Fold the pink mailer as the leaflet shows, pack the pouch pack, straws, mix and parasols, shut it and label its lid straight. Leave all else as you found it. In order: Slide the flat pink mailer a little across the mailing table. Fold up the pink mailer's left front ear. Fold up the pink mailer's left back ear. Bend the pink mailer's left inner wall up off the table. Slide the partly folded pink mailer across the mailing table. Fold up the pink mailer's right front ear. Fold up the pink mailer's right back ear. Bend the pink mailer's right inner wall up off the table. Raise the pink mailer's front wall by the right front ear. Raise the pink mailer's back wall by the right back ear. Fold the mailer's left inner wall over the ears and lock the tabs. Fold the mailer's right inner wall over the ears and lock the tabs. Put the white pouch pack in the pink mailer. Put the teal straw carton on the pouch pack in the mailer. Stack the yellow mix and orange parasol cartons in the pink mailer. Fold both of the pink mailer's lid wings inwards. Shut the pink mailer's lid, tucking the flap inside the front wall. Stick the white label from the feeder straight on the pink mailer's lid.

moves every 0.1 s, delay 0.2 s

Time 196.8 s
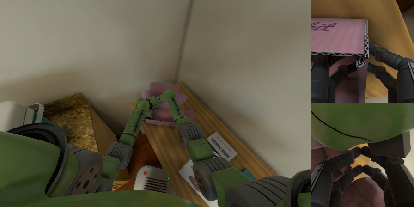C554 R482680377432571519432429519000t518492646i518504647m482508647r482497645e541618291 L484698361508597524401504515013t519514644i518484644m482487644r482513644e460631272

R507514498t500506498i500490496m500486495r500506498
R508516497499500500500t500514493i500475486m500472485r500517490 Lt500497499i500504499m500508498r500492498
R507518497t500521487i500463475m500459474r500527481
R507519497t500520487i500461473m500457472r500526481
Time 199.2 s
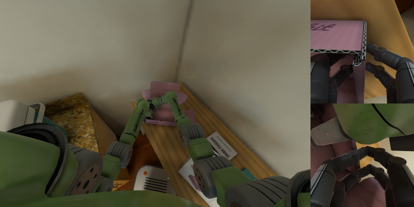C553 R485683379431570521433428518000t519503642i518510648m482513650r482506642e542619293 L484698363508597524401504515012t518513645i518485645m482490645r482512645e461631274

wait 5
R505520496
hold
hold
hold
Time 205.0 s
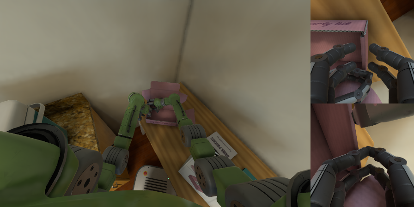C553 R486683379423560523442420516000t519504641i518510648m482513650r482506642e545621293 L483676354515596523402510518020t518518647i518482647m482482647r482518647e458627266

L498506472500500503500
L498509476500499503500
L500517485500499504500
L502524494500499505500
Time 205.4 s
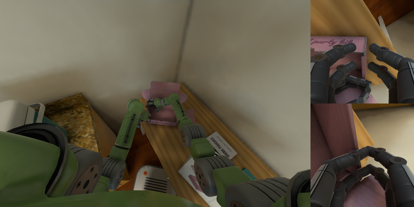C553 R486683379423560523442420516000t519504641i518510648m482513650r482506642e545621293 L481677341511597524402507517020t518518647i518482647m482482647r482518647e455628254

L503524500500499505500
L502518505500499503500
L502511508
L502506509
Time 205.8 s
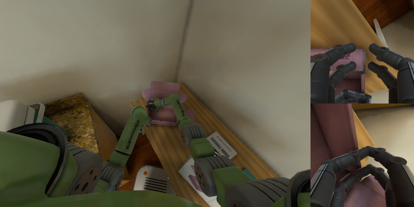C553 R486683379423560523442420516000t519504641i518510648m482513650r482506642e545621293 L482686340504597524401500516020t518518647i518482647m482482647r482518647e455630252

L502503510
L502502510
L502502508
hold
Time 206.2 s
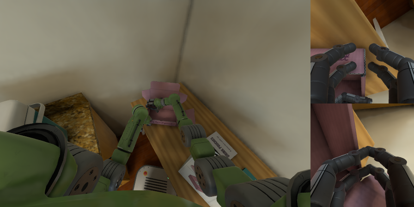C553 R486683379423560523442420516000t519504642i518510648m482513650r482506642e545621294 L482687343504597524401500516020t518518647i518482647m482482646r482518647e456630255

hold
hold
hold
R503520494
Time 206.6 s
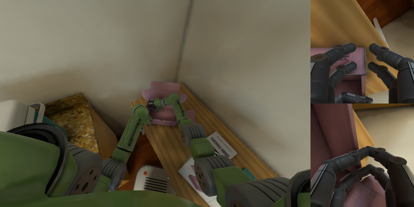C553 R486683379423560523442420516000t519504641i518510648m482513650r482506642e545621294 L482688343504597524401500516020t518518647i518482647m482483646r482518647e456631256

Lm500498501
R503521494
hold
hold
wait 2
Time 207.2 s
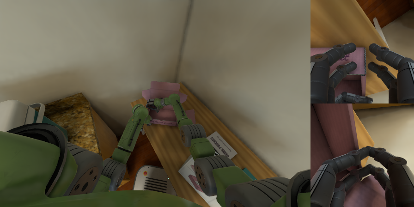C553 R486683379423560523442420516000t519504641i518510648m482513650r482506642e545621294 L482688343504597524401500516020t518518647i518482647m482482646r482518647e456631256

hold
Lm500497501
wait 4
R502514496498500499500t500509494i500463477m500461476r500517487 L500498499t500506500i500495500m500491501r500505500
R501507497499500500500t500490501i500486490m500483489r500496498 L499493493t500507500i500493500m500487501r500507500
R501495498t500469505i500514498m500512497r500471505 L498483493499500498500m500490501
R505484498500499499500t500464505i500526499m500524498r500465505 L498475497499501495500t500503500i500496500m500498500
R518477494499499495500t500463505i500526501r500467504 L499475506499501495500
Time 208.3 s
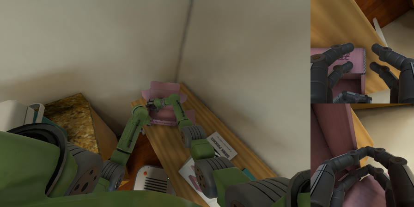C554 R486681378423560523442420517000t519497641i518510646m482510646r482498642e545621290 L482684339506597524401502516032t518524647i518476647m482472647r482524647e455629251

R533477488497499490500t500469502r500478501 L501480515499501497500m500503499
R541478486498499487500t500489500r500490500 L504488524
R544484483499499486500t500501500 L505496531500500499500
R545489481499498485500t500506500 L505500533
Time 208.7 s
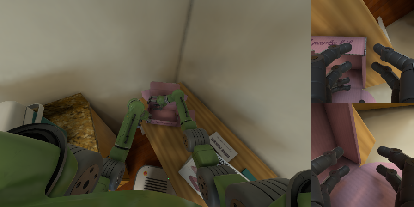C554 R498672374432570521432429518061t519458646i518535647m482535647r482466646e548620285 L482675346511597522402507517034t518525647i518475647m482474647r482525647e457627257

R545492479500498484500t500505500 L504503531
R544493478501498484500 L503512523
R545493477501497484500 L502521515
R545493477501497483500 L502527508501500501500
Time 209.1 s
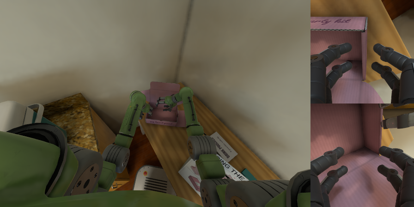C554 R517669365448583520418445516056t519464646i518535647m482536647r482465646e551620275 L483678358512597522402508517035t518525647i518475647m482474647r482525647e459626269

R545493477501498483500 L501530504501500502500
R545493477501498484500 L501530502501500503500
R542494479501498485500 L501527501501499502500
R526497487500498490500 L500516500
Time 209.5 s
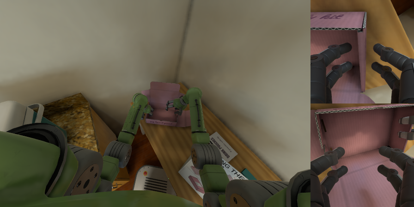C554 R537666357469593521407466512055t519464646i518535647m482536647r482465646e554621267 L484690362509597522402505517035t518525647i518475647m482474647r482525647e460629273

R510499495 L500505499501500501500
R502499498
hold
hold
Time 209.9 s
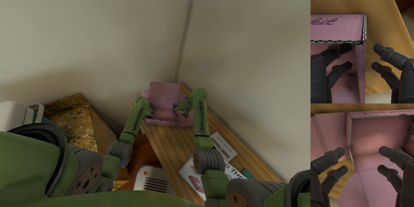C554 R544665354476595521404474510055t519464646i518535647m482536647r482465646e554621265 L484694362508597523402504517035t518525647i518475647m482474647r482525647e460630273

hold
L499499498
L498498497
hold
L500499498
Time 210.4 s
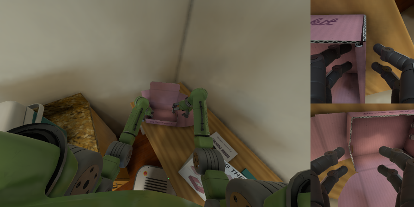C554 R544665353476595520404474510055t519464646i518535647m482536647r482465646e554620265 L484694362508597523402504517035t518525647i518475647m482474647r482525647e460630272

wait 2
L499500499
R498500500 L497500499 B500499499
R494500501 L494500499500499500500 B499498496
R490500503500499500500 L490499500500498500500 B499497493
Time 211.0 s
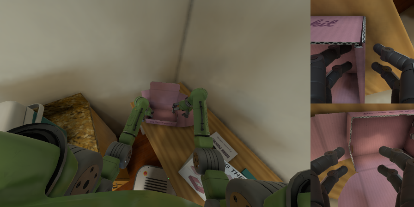C554 R544665353476595520404474510055t519464646i518535647m482536647r482465646e554620265 L483694362508597523402504517035t518525647i518475647m482474647r482525647e460630272

R486499504500498500500 L486499500500498500500 B498496490
R483499506500497500500 L482499500500497500500 B498495487
R479500507500496500500 L479499500500497500500 B497493484
R476499508501496500500 L475499500500496500500 B497492481
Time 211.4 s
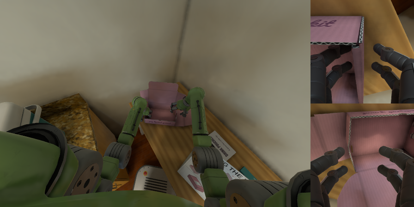C554 R539665355476595520404474508055t519464646i518535647m482536647r482465646e553620267 L478694362507597523401504514035t518525647i518475647m482474647r482525647e459630271

R474499508501496500500 L473500499500496500500 B497492479
R472499507500496500500 L472499498500496500500 B497492478
R471499508500496500500 L470499499500495501500 B496491478
R471499508500496500500 L470499499501495501500 B496491478
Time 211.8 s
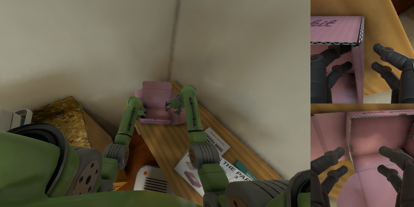C554 R528666359475595518403475502055t519464646i518535647m482536647r482465646e550618272 L467694362507597523401505509035t518525647i518475647m482474647r482525647e457631270

R471499507501495501500 L471500497501496500500 B497491479
R472499505501495501500 L473500497500496500500 B497491480
R474499505500496500500 L475500497500496501500 B497492481
R478499505500497500500 L478499497500496501500 B497493482
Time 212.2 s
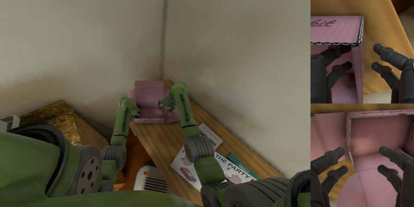C554 R515665363474595517403474496055t519464646i518535647m482536647r482465646e545617277 L454694361505597524400505502035t518525647i518475647m482474647r482525647e455631269

R481499503500498500500 L480499497500497500500 B497494485
R484499502500498500500 L484499498500498500500 B498495488
R488499501501498500500 L489499497500498500500 B499497491
R493499500 L493499498 B499498494
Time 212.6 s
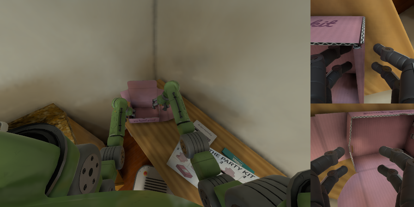C554 R506665364474595515404475492055t519464646i518535647m482536647r482465646e541615280 L445694360504597524400505497035t518525647i518475647m482474647r482525647e453631268

R497500499
hold
hold
hold
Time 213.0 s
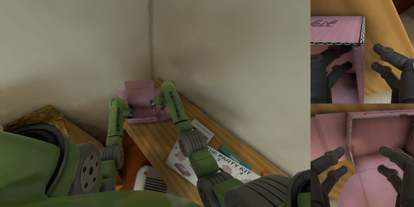C554 R503665365473595515404475490055t519464646i518535647m482536647r482465646e540615281 L442694360503597524400505496035t518525647i518475647m482474647r482525647e452631268

hold
R501500499 L501500499
Re500496501 Le500495501
Re500492500 Le500491502
Re501489499 Le499488502
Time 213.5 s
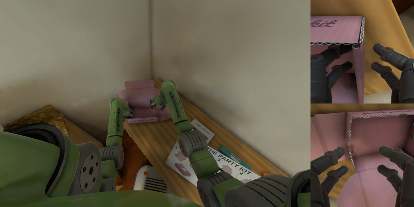C554 R503666365473595515404475490055t519464646i518535647m482536647r482465646e540614281 L443694360503597524400505496035t518525647i518475647m482474647r482525647e452630268

Re501490499 Le499488502
Re500491500 Le499489502
Re500493500 Le499491502
Re500493500 Le499493502
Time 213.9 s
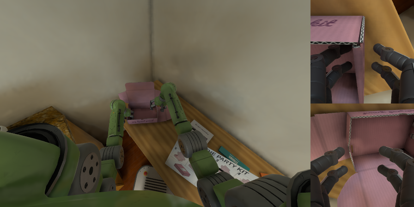C554 R503671365473595515404475490055t519464646i518535647m482536647r482465646e540616280 L443700360503597524400505496035t518525647i518475647m482474647r482525647e452631269

Re500494500 Le499494502
Re500495500 L500498499e499495502
Re500496500 Le499496502
Re500497500 Le499496502
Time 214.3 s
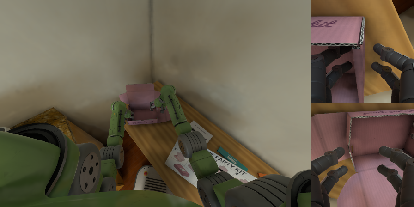C554 R503675365473595516404475490055t519464646i518535647m482536647r482465646e540616280 L442703360503597524400505496035t518525647i518475647m482474647r482525647e452632269

Re500497501 Le499496502
R501498499e500497501 Le499497502
Re500497501 Le499498502
Re500498501 Le499498501
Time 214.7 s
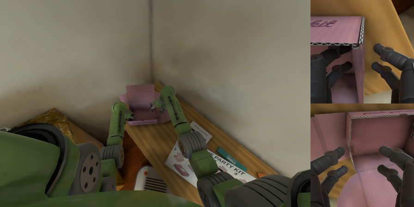C554 R503677365473595515404475490055t519464646i518535647m482536647r482465646e540617280 L442705360503597524400505496035t518525647i518475647m482474647r482525647e452632269

Re500498501 Le499498501
R500499499e500498501 Le499498501
Re500498501 Le499498502
hold
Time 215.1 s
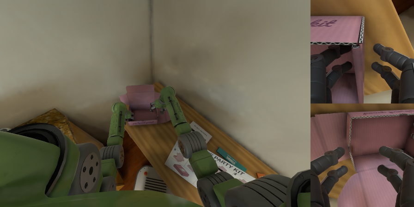C554 R503677365473595516404475490055t519464646i518535647m482536647r482465646e540617280 L442706360503597524400505496035t518525647i518475647m482474647r482525647e452632269

R504499499 Lt500497500i500503500m500503500r500497500
R521502501501499501500 L501503499t500495500i500505500m500505500r500494500
R540505502 L501507499t500495500i500505500
R549508502502499502500 L501508499500499500500t500495500i500505500m500505500r500494500
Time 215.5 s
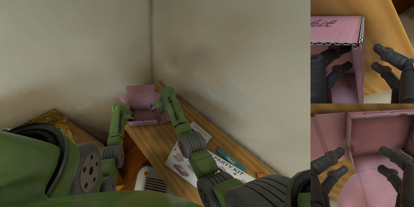C554 R505678365473595516404475490055t519464646i518535647m482536647r482465646e542618280 L442706360503597524400505496032t518524647i518476647m482476647r482524647e452632269

R550508502 L501507500t500495500i500505500m500505500r500494500
R550508501502500501500 L501504499t500495500i500505500m500505500r500494500
R549507501502500501500 Lt500495500i500505500m500505500r500494500
R549508500502500501500 L500499499t500495500i500505500m500505500r500494500
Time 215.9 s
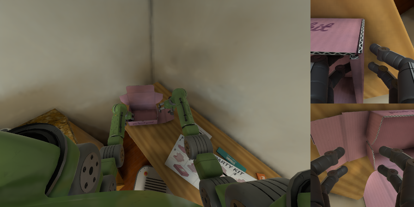C554 R525681367471594517405472488055t519464646i518535647m482536647r482465646e550620278 L442710360503597524400505495020t518517647i518482647m482481647r482517647e452633270

R548509500502500501500 Lt500495500i500505500m500505500r500494500
R543514501502500502500 Lt500495500i500505500m500505500r500494500
R536521501501499503500 Lt500495500i500501500m500505500r500499500
R523532500501499504500 Lt500499499i500503499m500502499r500496498
